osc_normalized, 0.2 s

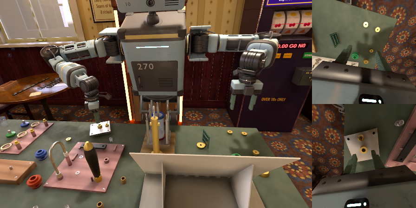R 297 -311 841, 0 -1 -100, 91 41 0, 42. L 345 420 962, 0 0 -100, 0 100 0, 70. Base. Camera 1042 137 1346, -87 -13 -47, -12 99 -5

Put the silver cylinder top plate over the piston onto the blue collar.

[-0.006, -0.003, -0.104, 0.012, 0.005, -0.014, 0.23, 0.000, 0.000, 0.000, 0.000, 0.000, 0.000, -0.26, 0.000, 0.000, 0.000]
